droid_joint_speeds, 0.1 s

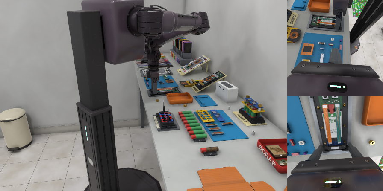R joints 86 4 -114 106 -67 -11 44, 310 28 877, -1 0 -100, -55 -83 0, 83. L joints 101 46 -135 90 -43 50 -166, 424 189 933, -38 -57 -73, -83 56 0, 0. Torso joints 802. Base. Camera -562 -950 1391, 58 72 -39, 77 -64 -3

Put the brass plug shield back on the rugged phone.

[0.08, 0.05, 0.09, 0.07, -0.08, 0.08, 0.03, 0.25, 0.00, 0.00, 0.00, 0.00, 0.00, 0.00, 0.00, 1.00, 0.002, 0.000, 0.000, 0.00]
